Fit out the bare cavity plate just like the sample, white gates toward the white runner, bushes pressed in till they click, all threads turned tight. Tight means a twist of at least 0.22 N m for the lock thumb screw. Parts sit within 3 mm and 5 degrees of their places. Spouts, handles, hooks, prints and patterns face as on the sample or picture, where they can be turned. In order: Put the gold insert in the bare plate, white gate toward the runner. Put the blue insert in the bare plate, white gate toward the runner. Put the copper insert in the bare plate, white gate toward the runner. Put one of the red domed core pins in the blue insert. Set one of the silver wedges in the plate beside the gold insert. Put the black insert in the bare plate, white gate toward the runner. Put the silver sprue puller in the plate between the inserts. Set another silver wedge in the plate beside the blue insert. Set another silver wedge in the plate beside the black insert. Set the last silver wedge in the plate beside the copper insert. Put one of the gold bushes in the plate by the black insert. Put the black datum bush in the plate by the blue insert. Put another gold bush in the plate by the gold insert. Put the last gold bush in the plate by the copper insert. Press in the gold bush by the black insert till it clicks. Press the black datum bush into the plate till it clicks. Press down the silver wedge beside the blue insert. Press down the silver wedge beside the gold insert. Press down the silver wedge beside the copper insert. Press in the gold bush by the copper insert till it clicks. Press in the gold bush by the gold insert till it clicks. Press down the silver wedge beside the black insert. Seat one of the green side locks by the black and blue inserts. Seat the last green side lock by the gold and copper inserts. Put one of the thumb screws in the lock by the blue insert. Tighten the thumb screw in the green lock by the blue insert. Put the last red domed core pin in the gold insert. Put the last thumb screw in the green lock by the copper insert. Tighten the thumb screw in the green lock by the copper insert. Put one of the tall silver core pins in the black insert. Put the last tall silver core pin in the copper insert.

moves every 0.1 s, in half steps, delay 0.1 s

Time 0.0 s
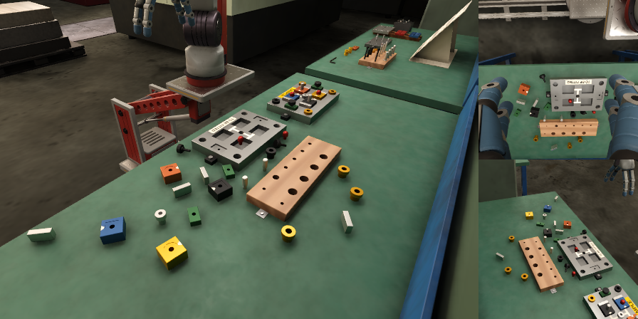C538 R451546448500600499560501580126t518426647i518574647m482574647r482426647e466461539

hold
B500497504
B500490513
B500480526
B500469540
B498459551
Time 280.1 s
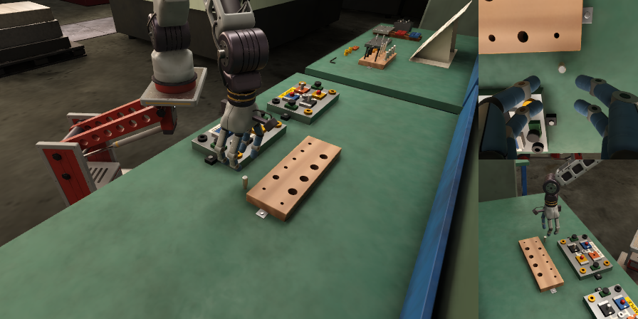C538 R500607385500600501439501421044t519470647i518530647m482530646r482470646e467489454

R501510498
hold
hold
R499524502t500502500i500498500m500499501r500501500
R498546503t500506500i500495500m500496501r500505500
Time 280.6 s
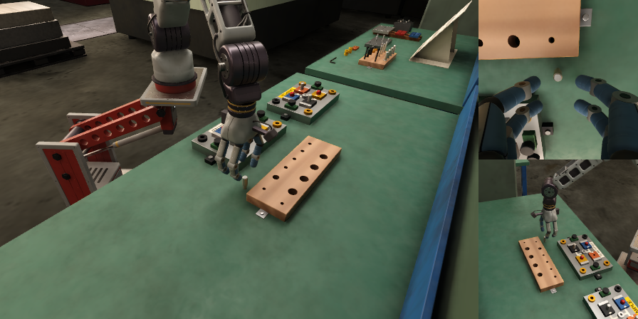C538 R500611384500600500439500421044t518470647i518530647m482530646r482470646e468491452

R498544503t500509500i500492500m500492500r500508500
R499524502t500511500i500490500m500490500r500511500
R500512500t500511500i500489500m500489500r500511500
Rt500506500i500488500m500488500r500512500
Rt500506500i500495500m500495500r500505500
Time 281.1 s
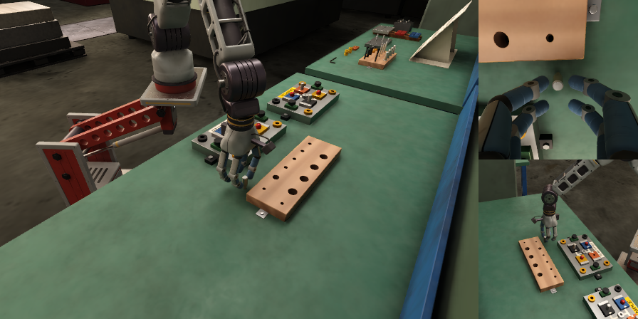C538 R500619384500600500439500421018t518484647i518518647m482518647r482482647e470495449

Rt500504500i500495500m500494500r500505500
Rt500507497i500491496m500491496r500508496
Rt500517491i500474487m500475487r500524488
Rt500525485i500463476m500467478r500533479
Rt500523488i500466480m500475485r500525485
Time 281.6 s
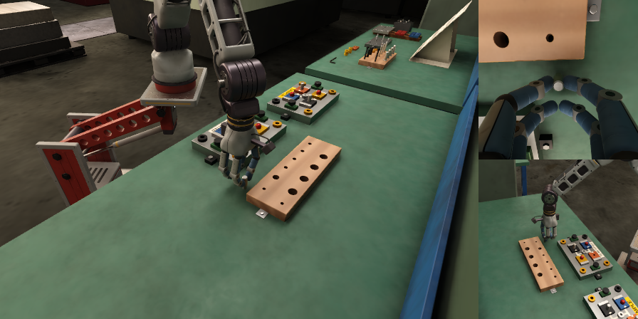C538 R500619385500600500439500421009t518488646i518513646m482506643r482494643e470495449

R500496500
R500474503
R499448512
R498428540
R496420574i500467481r500524486
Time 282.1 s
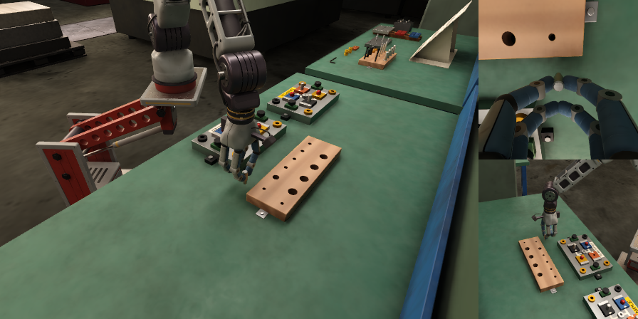C538 R500612387500600500439500421007t518489646i518512646m482505643r482495643e467488455

R495434602500498500500
R493460621t500521489m500477486
R493480631i500468482r500523486
R492490633
R493498631
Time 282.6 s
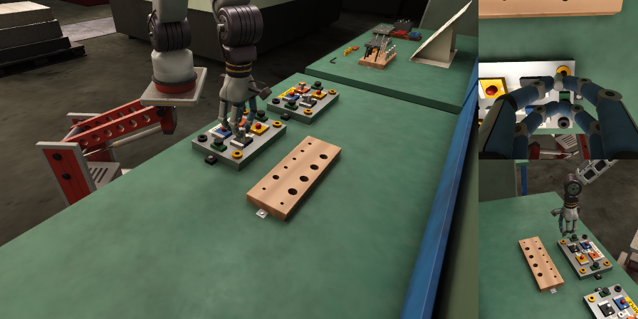C538 R499600413500600499440500420007t518489646i518512646m482505643r482495643e463474475

R493502631
R493508629
R493518619
R496532584
R498538543
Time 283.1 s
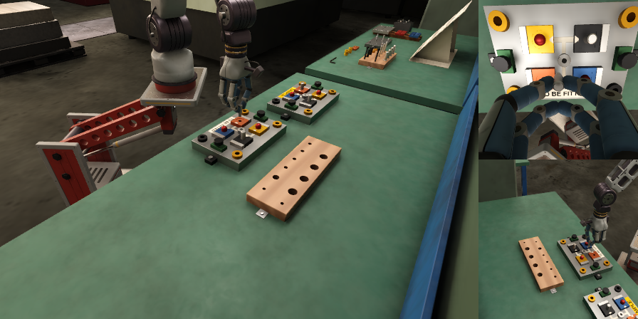C538 R497602450500600499440500420007t518489646i518512646m482505643r482495643e458466495

R499528514
hold
hold
hold
R500500500
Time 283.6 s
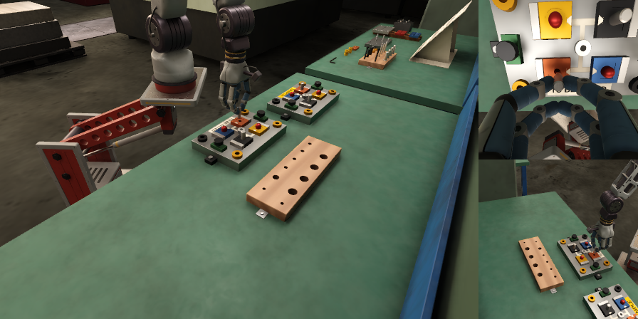C538 R497607454500600500440500420007t518489646i518512646m482505643r482495643e460467494

R503504500
R506508499
R506506499
R503502500498500499500
R500502500
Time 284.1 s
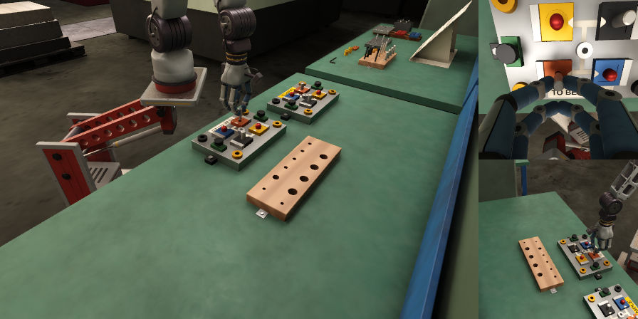C538 R498608453500600500440500420007t518489646i518512646m482505643r482495643e461468493

R500508500
R500510500
R500512500
R500512500
R500512500
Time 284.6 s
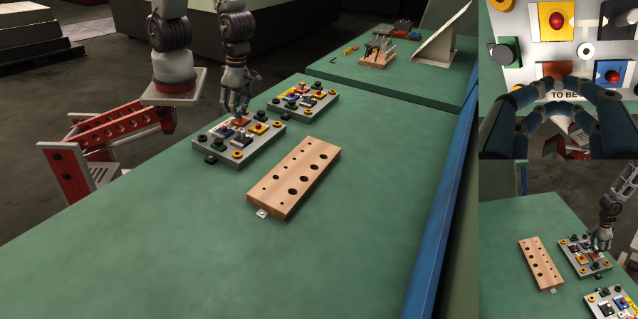C538 R498611453501600499440500420007t518489646i518512646m482505643r482495643e463468491

R500510500
hold
R500502500
hold
hold
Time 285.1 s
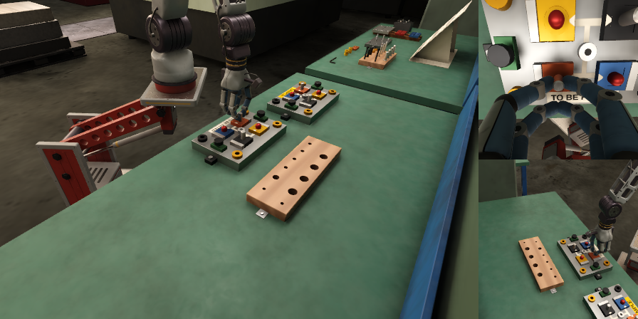C538 R498612454501600499440500420007t518489646i518512646m482505643r482495643e464469490

Rt500518491i500472485m500480489r500519489
Rt500508497i500488495m500491496r500509496
R500500500500502500500t500499500i500500501m500499500r500501500
Ri500501500m500501500r500499500
R500494500500500500500
R500486500500498500500t500500499i500500499m500500499r500500499
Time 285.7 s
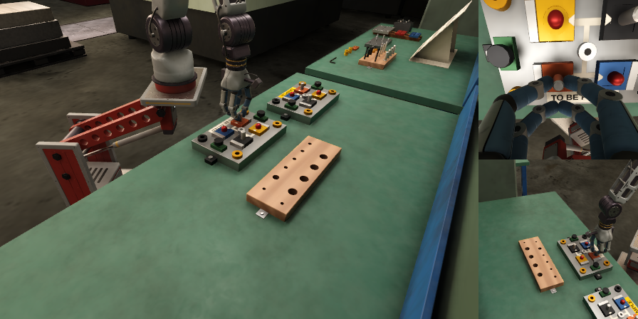C538 R498612454501600499439500421011t518487646i518514647m482507644r482493644e464469490

R500470500t500498499i500501499m500501499r500499499
R501452498t500494500i500506500m500507501r500493501
R502424497t500490500i500510500m500513502r500487502
R506402492t500488501i500512501m500517503r500484503
R513394479502500501500t500488500i500512500m500517502r500483502
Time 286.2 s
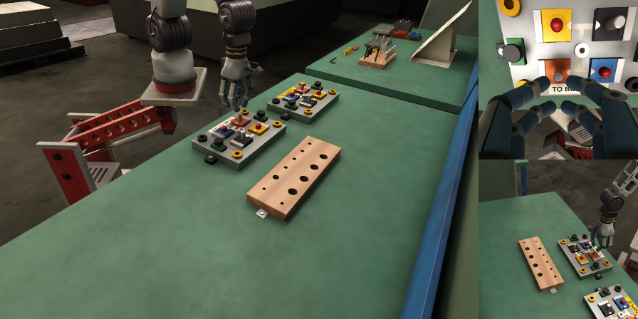C538 R498598453501600499440500420027t518479646i518522646m482516645r482484645e453464501

R523402462t500489500i500512500m500515501r500485501
R536432437t500489500i500512500m500514500r500486500
R545468421t500489500i500512500m500513500r500487500
R540498435t500489500i500512500m500513500r500487500
R524510460t500489500i500511500m500512500r500488500
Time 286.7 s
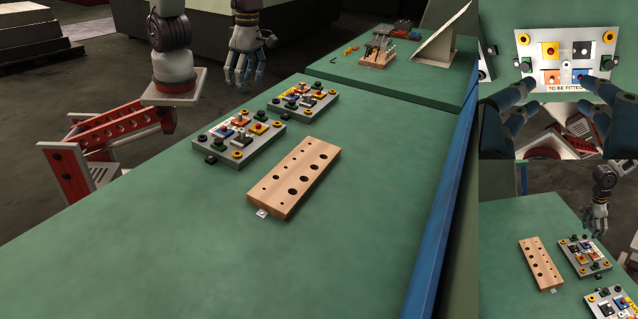C538 R505580441500600500440500420059t518462646i518538647m482536646r482464646e454464500

R511510481t500489500i500511500m500512500r500488500
Rt500489500i500511500m500512500r500488500
Rt500489500i500512500m500512500r500488500
Rt500489500i500512500m500511500r500488500
Rm500509500
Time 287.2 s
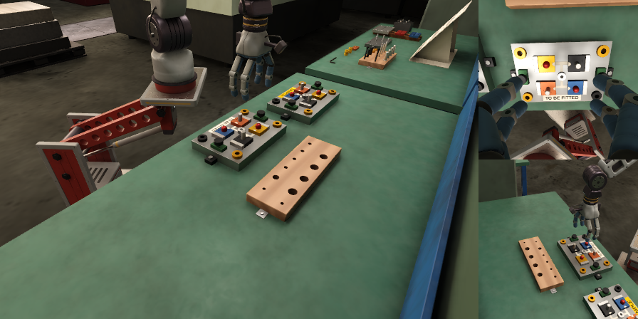C538 R508582435500600500440500420094t518445646i518555647m482554647r482446646e457466495

Rt500496500m500505500r500495500
hold
hold
hold
hold
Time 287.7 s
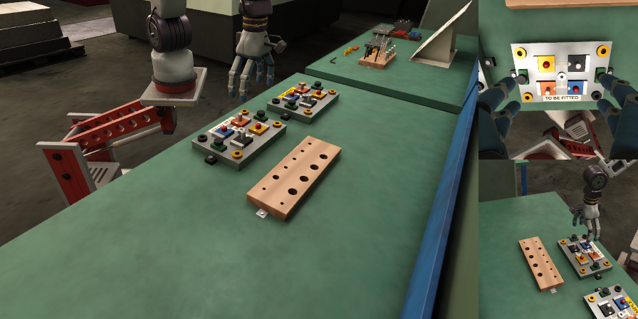C538 R508582435500600500440500420110t518437646i518563647m482563647r482437647e457466495

hold
hold
hold
hold
hold
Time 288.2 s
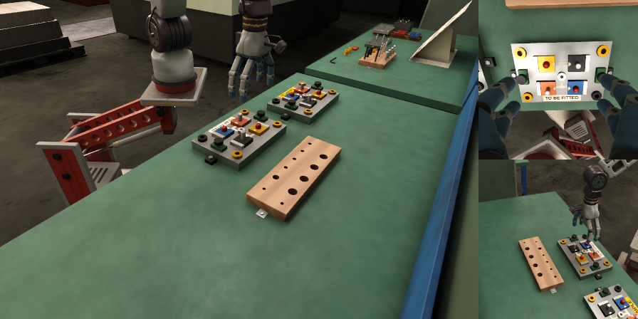C538 R508582435500600500440500420110t518437646i518563647m482563647r482437647e457466495

hold
hold
hold
hold
hold
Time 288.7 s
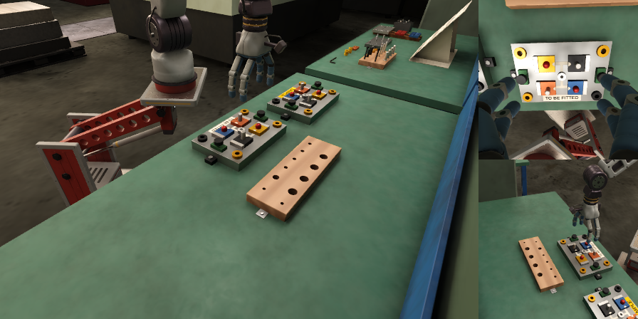C538 R508582435500600500440500420110t518437646i518563647m482563647r482437647e457466495

done
